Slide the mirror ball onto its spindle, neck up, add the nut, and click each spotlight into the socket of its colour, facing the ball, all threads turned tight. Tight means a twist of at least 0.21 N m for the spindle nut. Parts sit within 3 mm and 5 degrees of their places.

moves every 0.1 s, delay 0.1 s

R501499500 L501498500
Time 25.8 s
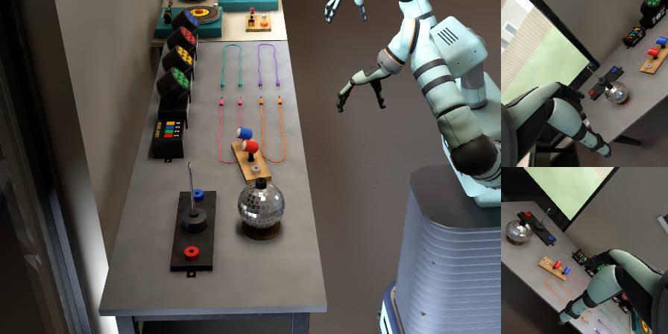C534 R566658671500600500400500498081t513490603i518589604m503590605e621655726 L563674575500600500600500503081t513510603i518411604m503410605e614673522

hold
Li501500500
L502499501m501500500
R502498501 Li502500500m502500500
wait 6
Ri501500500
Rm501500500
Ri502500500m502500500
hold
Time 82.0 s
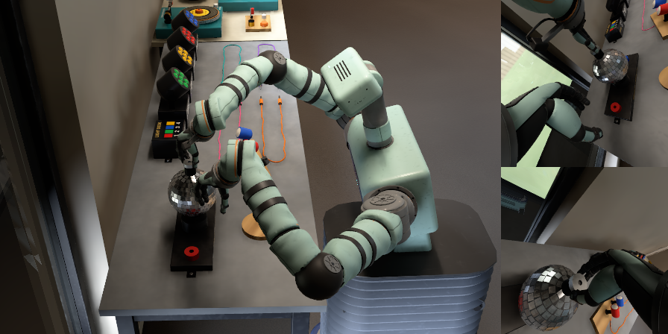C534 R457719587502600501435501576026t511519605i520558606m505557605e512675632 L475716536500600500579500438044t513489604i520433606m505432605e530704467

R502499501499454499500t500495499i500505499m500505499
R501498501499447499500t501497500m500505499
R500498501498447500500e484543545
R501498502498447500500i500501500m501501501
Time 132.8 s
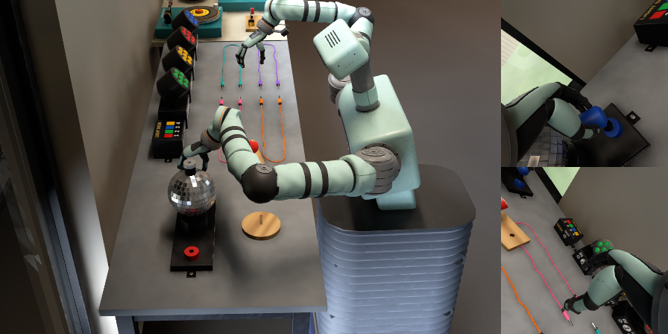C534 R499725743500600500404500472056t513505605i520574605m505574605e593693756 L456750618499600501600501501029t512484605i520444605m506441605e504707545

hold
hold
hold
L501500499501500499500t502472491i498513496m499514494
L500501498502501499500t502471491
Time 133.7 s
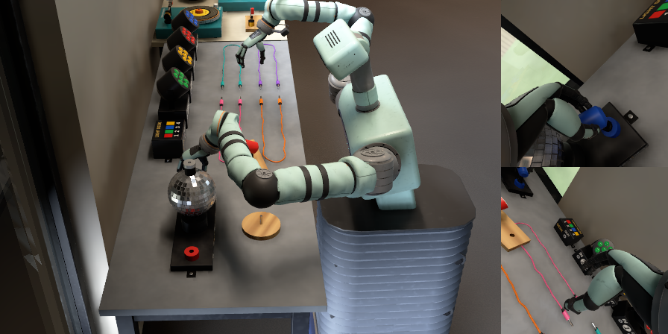C534 R499725743500600500404500472056t513505605i520574605m505574605e593693756 L456752617501600506600499500028t513483604i520444605m505441605e504710544

L501505499
L501507499
L501509498
L500511498
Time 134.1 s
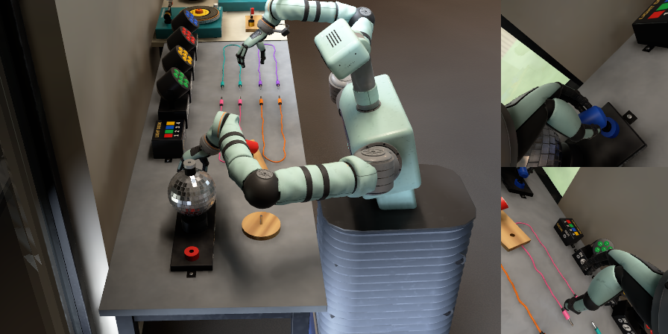C534 R499725744500600500404500473056t513505605i520574605m505574605e593693756 L456753618500600506600500500029t513484604i520444605m505442605e504711544

L500513498
L500514498
hold
L501513497
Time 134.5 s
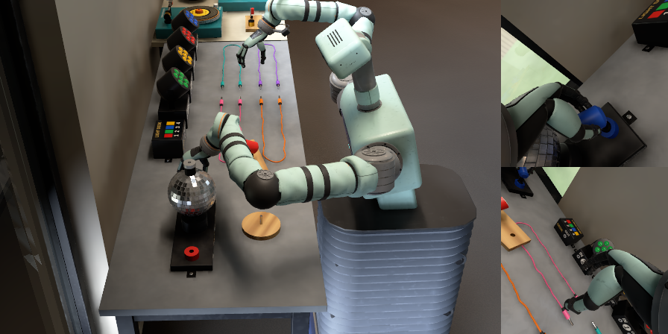C534 R500725744500600500404500473056t513505605i520574605m505574605e592693756 L456753618499600506600501500029t513485604i520444605m505442604e504711544

hold
L501513497499500498500
hold
hold
L501510497
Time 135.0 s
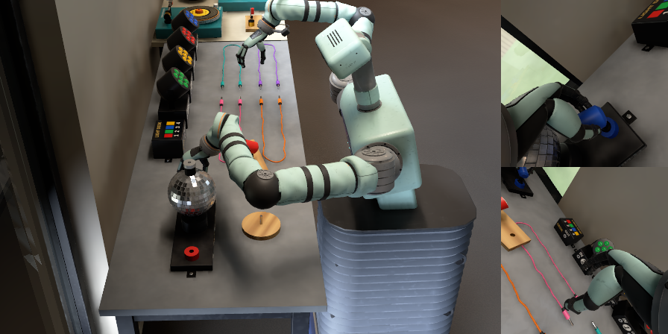C534 R499725744500600500404500472056t513505605i520574605m505574605e592693756 L456753618500600506600500500029t513485604i520444605m505442604e504711544

L501506497t502471492m500512497
L501503497
L501500497t502473492
L501498497
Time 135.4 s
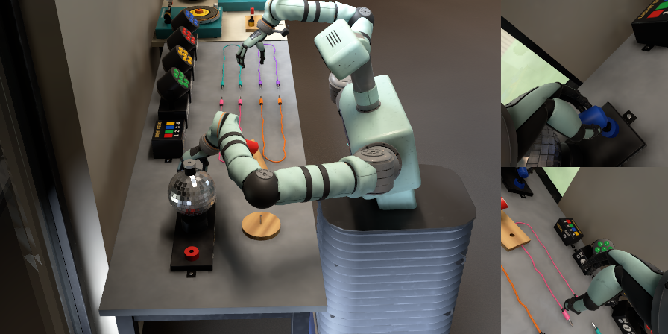C534 R499725744500600500404500472056t513505605i520574605m505574605e592694756 L456753618501600505600499500029t514484604i520444605m506442605e504711544

L501495497500500500500
hold
hold
Lt500475493i498511497
hold
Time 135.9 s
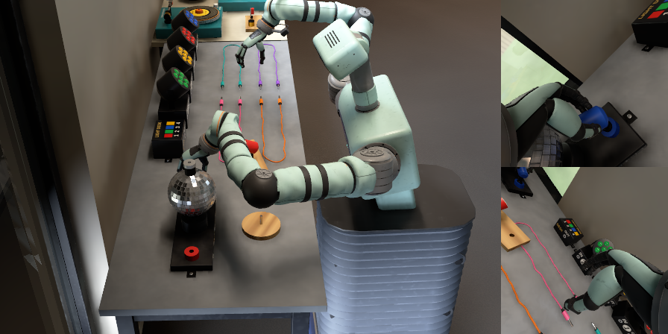C534 R499725744500600500404500472056t513505605i520574605m505574605e593694756 L456752618501600506600499500027t514483604i520445605m506442605e504710543

R501499497500499500500 L501497498t500481496i499508498m499509497
R501499489500494500500 Lt500494499i500503499m500503499
R501500479500489500500 Lt500501500i500500499m500500499
R500501469500484500500 L501497498t500502500i500499500m500499500
R500501463500480500500 L501495498t500502500i500498500m500498500
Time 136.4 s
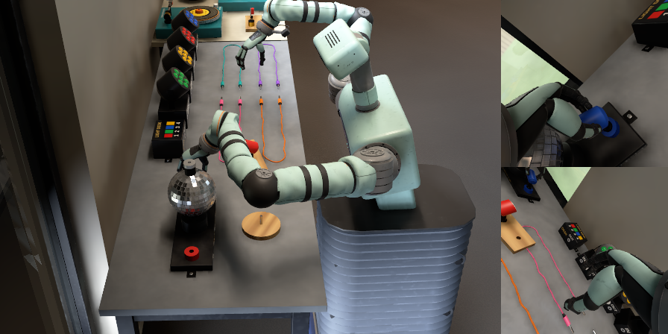C534 R499725739500600500407500464056t513505605i520574605m505574605e592694756 L456752617501600506600499500029t515484605i520444605m506441606e504710544

R500501461500478500500 L501489499t500502500i500497500m500498500
R500502461500478500500 L502482499t500505500i500493500m500494500
R500502461500478500500 L505476499500501500500t499509500i500487500m500490500
R500501461499478500500 L511472497500502500500t499510500i500486500m499488500
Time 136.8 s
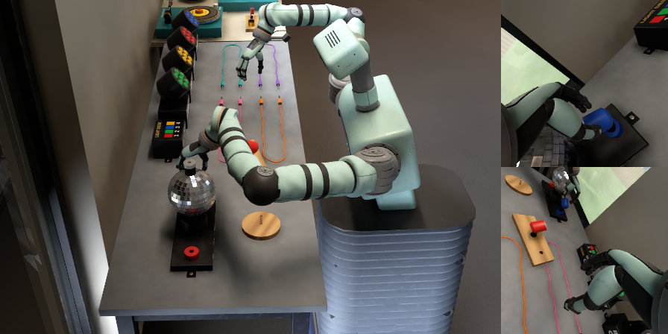C534 R498727723500600500423501437056t513505605i520574605m505574605e584694758 L456748617501600505600499500035t515487605i520441605m506438605e504707544

R500501461499478500500 L526475494499504500500t499506500
R500502461500479501500 L542479492498506500500t499503500
R500502460500479501500 L549482490498508501500
R500501461500478500500 L550484489498509500500
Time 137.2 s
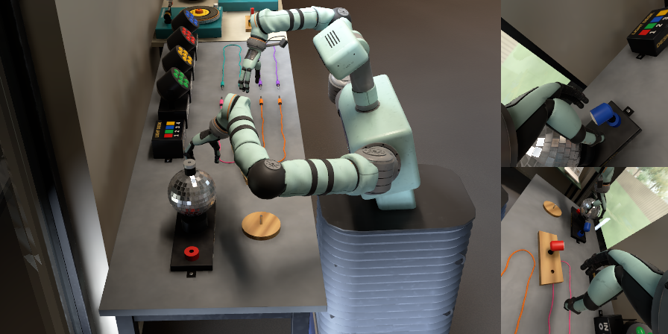C534 R498728706500600500448500415056t513505605i520574605m505574605e573695759 L466737615501600504600500494056t513495605i520427605m506427605e508699539

R500501461499478500500 L550484487498509499500
R500502461499478500500 L548485484498509500500
R500502461500479500500 L540487473499509500500
R500502461500479500500e456501486 L531489461499510499500
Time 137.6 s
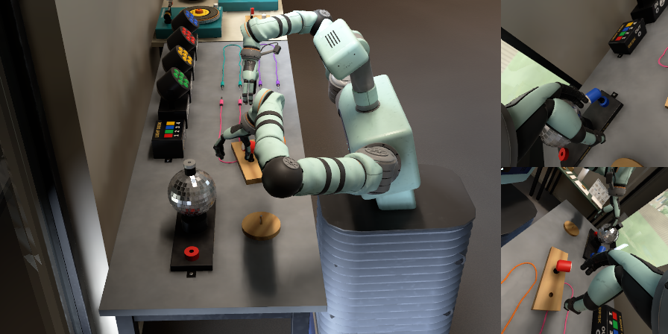C534 R498729689500600500479500402056t513505605i520574605m505574605e556696758 L488731610499600501598501480057t513496605i520427605m505426605e516692530

R500505462500479500500e459500484 L518493452499510499500
R500509465500481500500 L507496448499509499500
R500515471499484500500 L502497447500508499500
R500520479499488501500 L500497447500508499500
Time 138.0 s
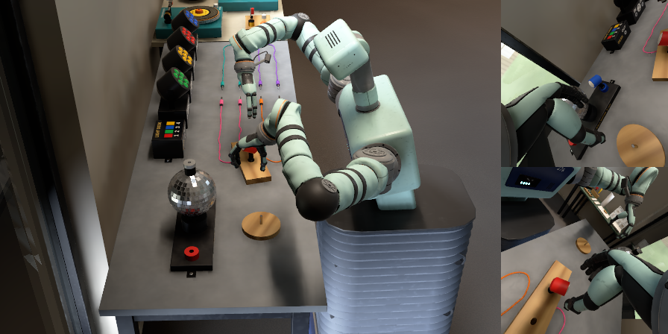C534 R497732672500600501511501401056t513505605i520574605m505574605e538697751 L496728590499600500594501466057t513496605i520427605m505426605e536695510

R501522487500492501500 L499497448499508500500
R502523494500496500500 L499497450499508500500
R501520498 L500498457499507500500
R500515500 L500498467499505500500
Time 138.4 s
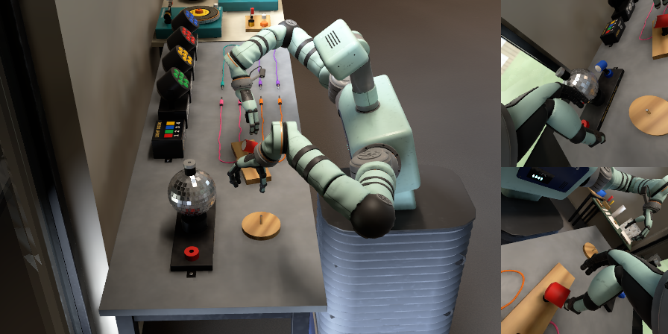C534 R497742666500600500524500403056t513505605i520574605m505574605e530701747 L496727568500600501589500455057t513496605i520427605m505426605e563695500

R500508501 L500499482499503500500
L500499494
hold
hold
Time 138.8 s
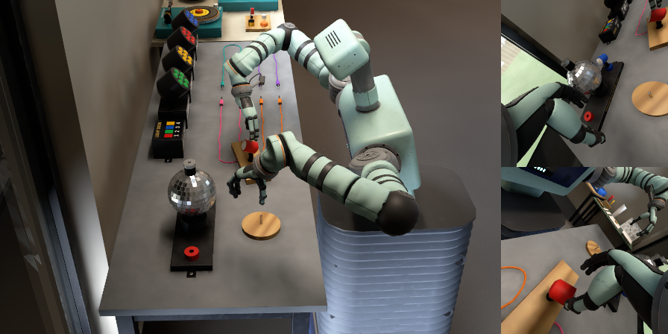C534 R497747666500600500524500403056t513505605i520574605m505574605e529703748 L495727558500600501587500451057t513496605i520427605m505426605e572694500

R502498500
hold
L502499502
hold
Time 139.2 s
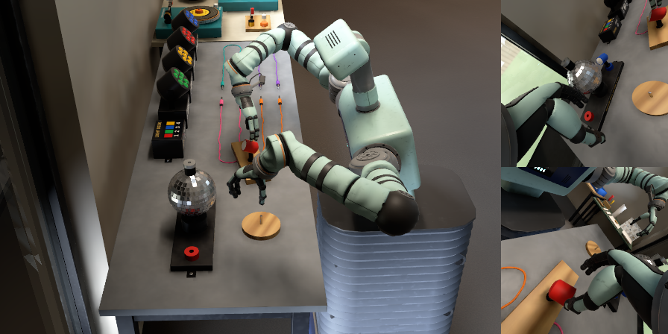C534 R497747665500600500524500403056t513505605i520574605m505574605e529703748 L495727558500600500587500451057t513496605i520427605m505426605e572694500

hold
hold
R501509500
R502519501
R502519501500500501500
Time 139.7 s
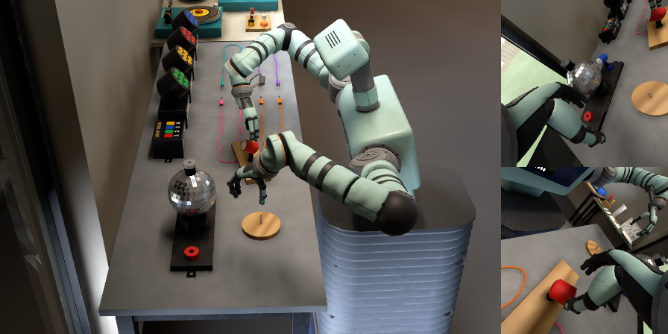C534 R497748665500600500524500403056t513505605i520574605m505574605e529704748 L496727559500600500587500451057t513496605i520427605m505426605e571694500

R501515500
R501512500
R501510500
R501506500
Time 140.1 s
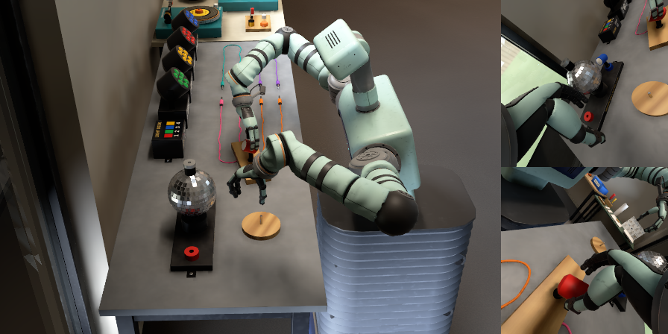C534 R497756665500600500524500403056t513505605i520574605m505574605e529707748 L495727559500600500587500451057t513496605i520427605m505426605e571694500

hold
hold
R501498501
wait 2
R501499501
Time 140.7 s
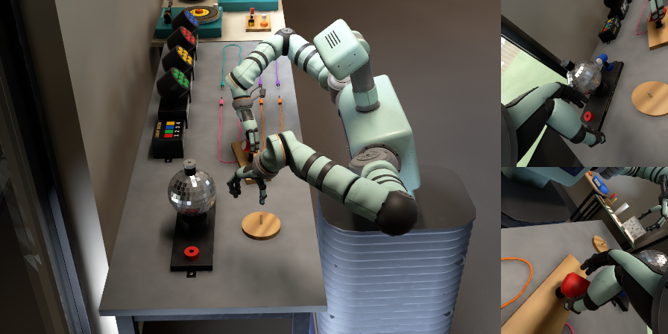C534 R497758666499600500524500403056t513505605i520574605m505574605e529708748 L495727559500600500587500451057t513496605i520427605m505426605e571694500

R501499502
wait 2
Rt500501500i500499500m500498500
Rt500505500i500495500m500495500
hold
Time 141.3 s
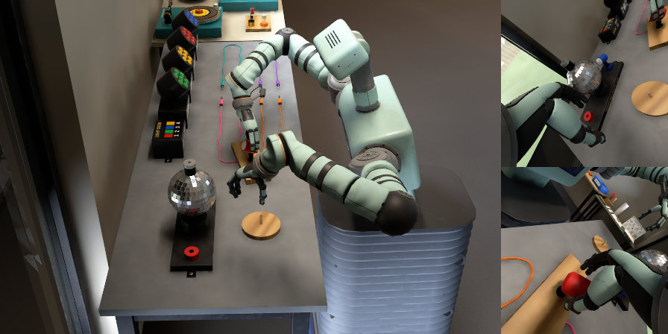C534 R497758666499600500524500403056t513505605i520574605m505573605e529708749 L495727559500600500587500451057t513496605i520427605m505426605e571694500

Ri500495500m500495500
Rt500504500i500495500m500495500
Rt500504500i500495500m500495500
Rt500504500i500495500m500495500
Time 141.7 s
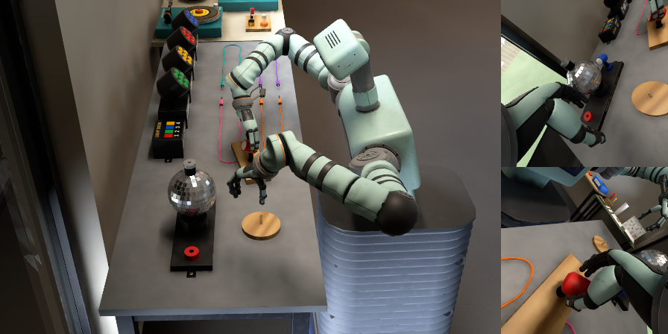C534 R497758666499600500524500403046t513510605i520568605m505568605e529708749 L495727559500600500587500451057t513496605i520427605m505426605e571694500

Rt500504500i500495500m500495500
Rt500504500i500495500m500495500
Rt500504500i500494500m500495500
Rt500499500i500494500m500497500
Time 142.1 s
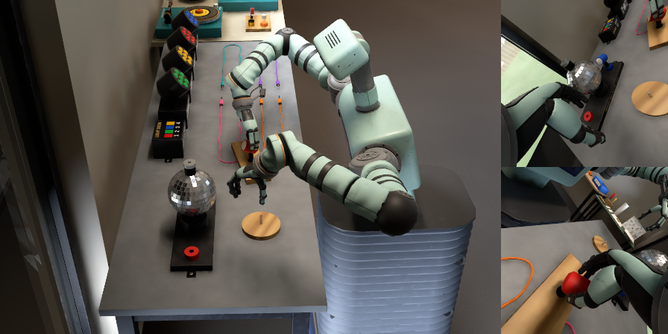C534 R497758666499600500524500403035t513514605i520562605m505562605e529708749 L495727559500600500587500451057t513496605i520427605m505426605e571694500

Ri500494500m500501500
Rt500508499i499497499m500497499
Rt501520496i499494498m500492497
Rt502528493i498491497m500488496
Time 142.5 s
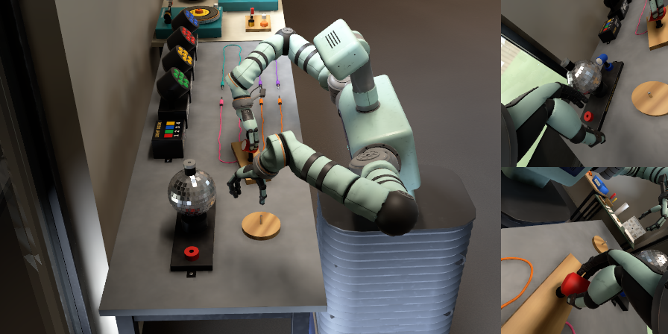C534 R497758666499600500524500403034t513513605i520557606m505560605e529708749 L495727559500600500587500451057t513496605i520427605m505426605e571694500

R501496501i499489497 L503498491500498500500
R501491501t502525493i498487497m499487496 L505498479500495500500
R502483500 L507497467500492500500
R502476500e500488497 L508497459500490500500
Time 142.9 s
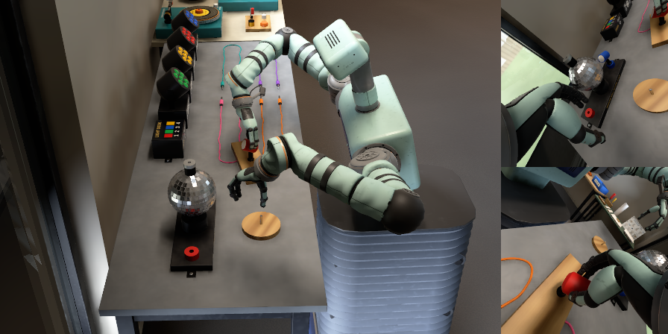C534 R497757666500600500524500403029t513517604i520558605m506560605e529707749 L496727554500600500589500454057t513496605i520427605m505426605e576693500

R501467500i499488496 L508497455500489500500
R501459499500501500500 L508497455499489500500e525499505
R500458492500506500500 L508497461499491500500
R500461482500513500500 L506497469499493500500
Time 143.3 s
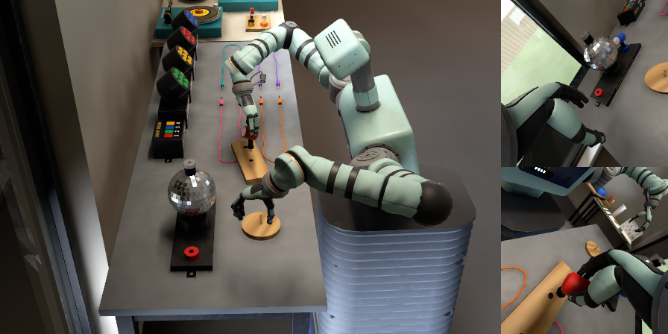C534 R497743666499600500523500403029t513516605i520557605m505559605e531701748 L499726535500600501595500469057t513496605i520427605m505426605e590690503

R500471472500520500500 L504498481499495500500
R500484464499525500500
R500493461499528500500 L501499500500500500500
R500497460499529500500e485478475
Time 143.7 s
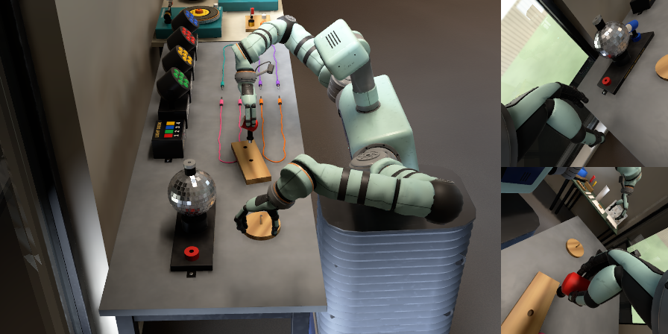C534 R497731654499600501495501400029t513516605i520557605m505559605e527694743 L501726526500600500597500476057t513496605i520427605m505426605e595690505

R500498460499529500500 L501498501
R501498460499528501500
R501497460499528501500
R500498460500529501500
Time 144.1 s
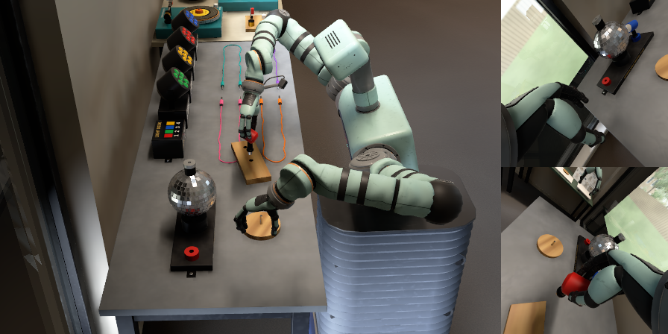C534 R496730639500600501458501409029t513516605i520557605m505559605e520683730 L501726526500600500597500475057t513496605i520427605m505426605e594690504

R500498460500529501500
R500497460499528501500
R500498461499528501500
R500498461499529501500
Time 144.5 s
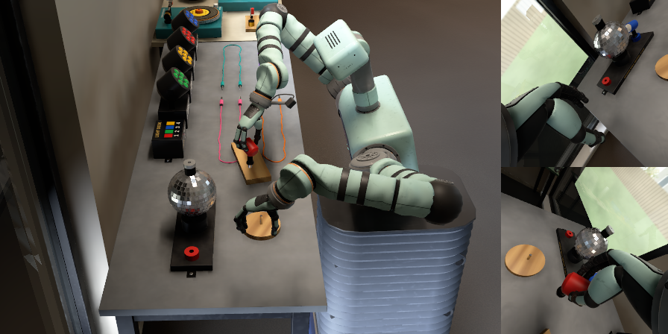C534 R496729619500600501420500439029t513516605i520557605m505559605e517670706 L501726526500600500597500475057t513496605i520427605m505426605e594690504

R500498461500529501500
R500498461500528500500
R500498467499525501500
R500498474500520501500e508504457
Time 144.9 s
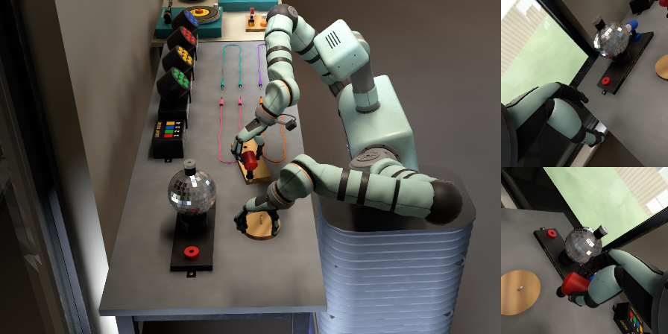C534 R496729601500600500402500479029t513516605i520557605m505559605e523661677 L501726526500600500597500475057t513496605i520427605m505426605e594690504

R501498485500511501500e500508475
Re499504491
R501499502499501500500
hold
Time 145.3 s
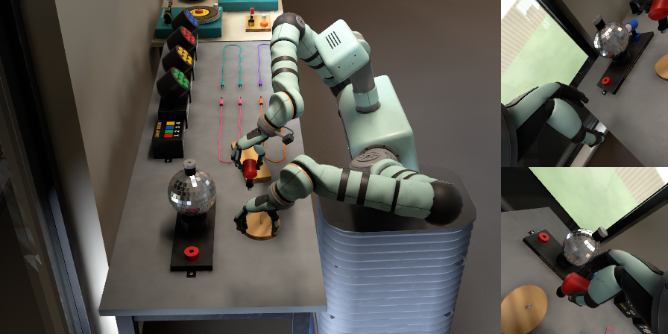C534 R495729593499600501400499498029t513516605i520557605m505559605e525662665 L501726526500600500597500475057t513496605i520427605m505426605e594690504

hold
B500506500
B501519500
B501535499
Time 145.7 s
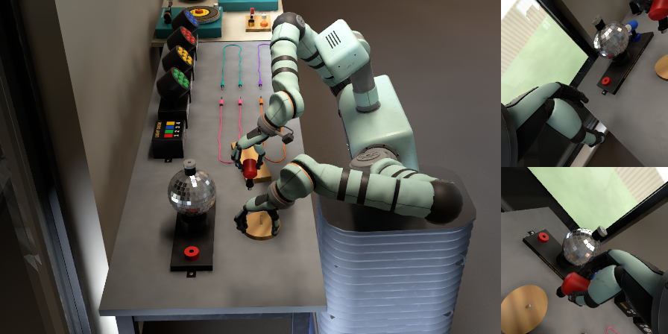C534 R495729593500600500400500498029t513516605i520557605m505559605e525662665 L501726526500600500597500475057t513496605i520427605m505426605e594690504

B501546499
B501553499
B502555499
R501498502 B502550499
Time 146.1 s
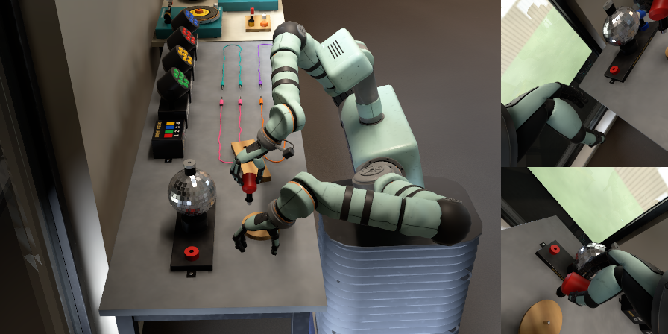C534 R495729574500600500400500498029t513516605i520557605m505559605e525662646 L500726507500600500597500475057t513496605i520427605m505426605e594690485

B501540499
B501528499
B500513500
hold
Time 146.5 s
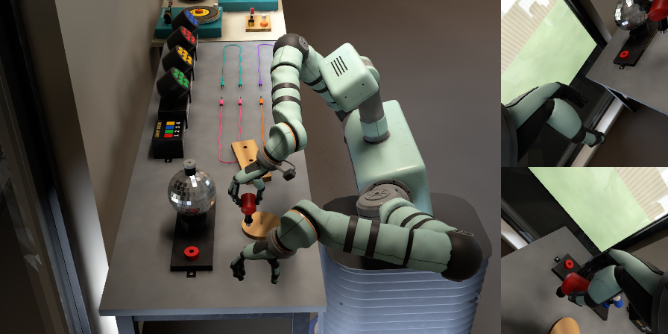C534 R494729555500600500400500499029t513516605i520557605m505559605e525661629 L499727488500600501597500475057t513496605i520427605m505426605e593690467

hold
hold
hold
hold
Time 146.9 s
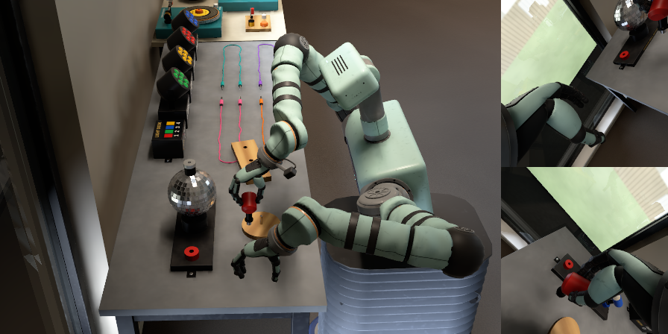C534 R495728556500600500400500499029t513516605i520557605m505559605e525662628 L500726489500600500597500475057t513496605i520427605m505426605e593690466

hold
hold
hold
R488501502
